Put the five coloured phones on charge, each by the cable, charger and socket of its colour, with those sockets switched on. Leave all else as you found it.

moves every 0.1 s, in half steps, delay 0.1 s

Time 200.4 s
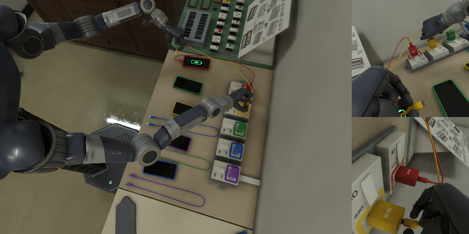C569 R575706343583550476527500596005t517532607i518562608m507543574r490540566l479539559e463673285 L494695413514591460407526527003t520467607i519445608m507454562r490457556l478458551e389668426

R498492501i500499500
R499494498498500501500t500500499i500501500
R498498497t501506495i502491495m500500499r500500499l500500499
Rt502515490i504482489m500500497r500500497l500500497
Rt503521485i505477484
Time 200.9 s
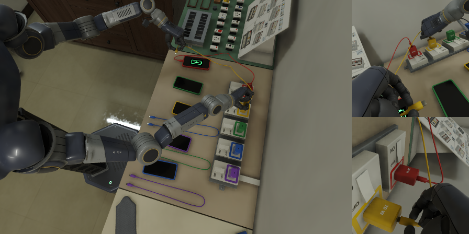C569 R575705343583550475527504596000t518536605i519558607m507543573r490540565l479540558e464672285 L494695413514591460407526527003t520467607i519445608m507454562r490457556l478458551e389668426

Rt503521486i505478485m500500497r500500497
Rm500500497r500500497l501501498
Rt503522486m500500497l501501498
Ri505477484m500500497r500500497l501501498
Rt503522485m500500497r500500497l500500498
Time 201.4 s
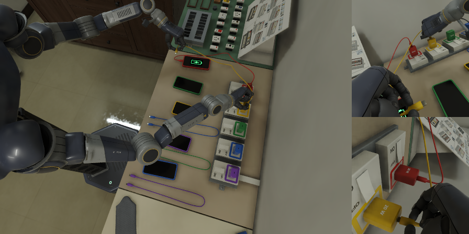C569 R575705343583550475527504596000t517537606i518558608m507543569r490540561l479540555e464672285 L494695413514591460407526527003t520467607i519445608m507454562r490457556l478458551e389668426

hold
Rt504523484i506476483m500500497r500501497l500500498
hold
hold
Rm500501498r500501499l500501499
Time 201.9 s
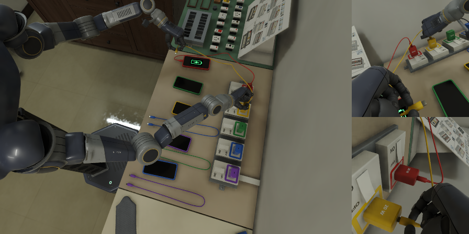C569 R575705343583550474527504596000t518537606i518557608m507543564r490541557l479541552e464672285 L494695413514591460407526527003t520467607i519445608m507454562r490457556l478458551e389668426

R496502498503500498500
R495502496508500494500
R497504495512500492500r499501499
R495508493516502491500
R495512493516502491500
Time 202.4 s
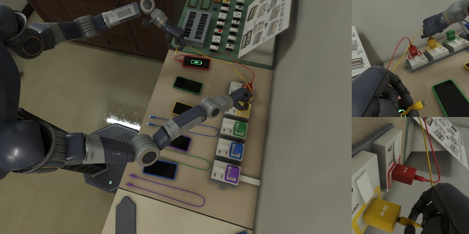C569 R575705343585548477528496596000t517537606i518557608m507544563r490542556l478542552e463674285 L494695413514591460407526527003t520467607i519445608m507454562r490457556l478458551e389668426

R497516492512500496500
R499520491509500499500
R499526491507500500500
R497526492504500499500
R497528492503502498500
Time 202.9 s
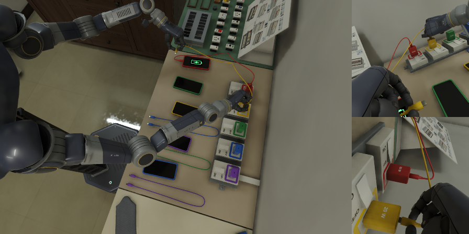C569 R575705342587546483527484595000t516537606i518557608m507544563r489542556l478542552e460677284 L493695413514591460407526527003t520467607i519445608m507454562r490457556l478458551e389668426

hold
R497526492498500504500
hold
hold
hold
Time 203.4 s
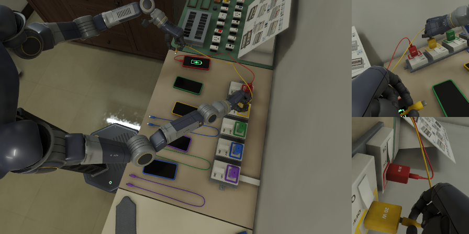C569 R575706342588545483527483595000t514537605i518557608m507544563r489542556l478542552e459678285 L493695413514591460407526527003t520467607i519445608m507454562r490457556l478458551e389668426

hold
R498526494494502502500
R498526494490502500500
R497526495487502499500
R497526495487504499500
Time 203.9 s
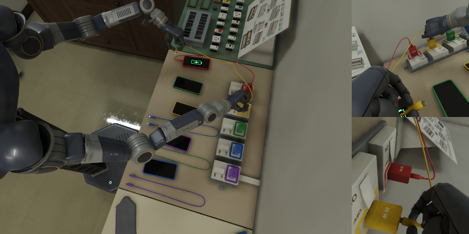C569 R575706343588543480528486595000t514537605i518557608m507544563r489542556l478542552e458678287 L493695413514591460407526527003t520467607i519445608m507454562r490457556l478458551e389668426

R498528494491502501500
R497528492496500505500
R498528490
hold
R499528491499502498500
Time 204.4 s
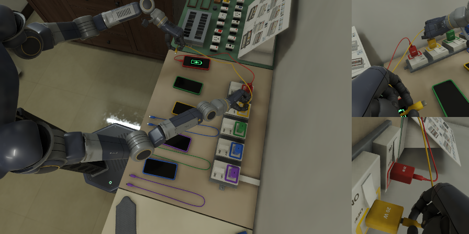C569 R575706343588542478529489595000t513537605i518557608m507544563r489542556l478542552e457678289 L493695413514591460407526527003t520467607i519445608m507454562r490457556l478458551e389668426

R496530491499504496500
R496528491498502501500
R498530490497500507500
hold
R498528490
